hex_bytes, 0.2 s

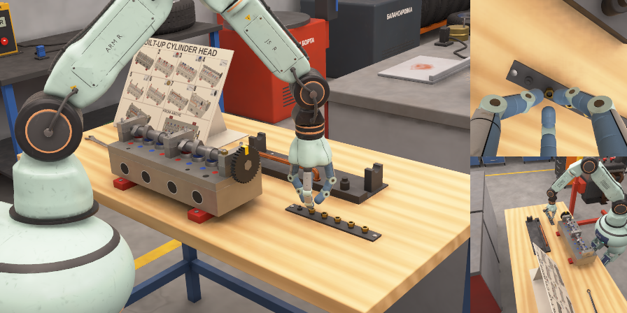R 127 615 1229, 0 100 0, 71 0 -70, 15, tips 0 -16 146, 13 8 145, -14 8 145. Base. Camera 655, -2 38 92, 100 6 0

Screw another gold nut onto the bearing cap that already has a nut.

7F78018AD800800800DCB8007BF8248698388317B1838831800800800
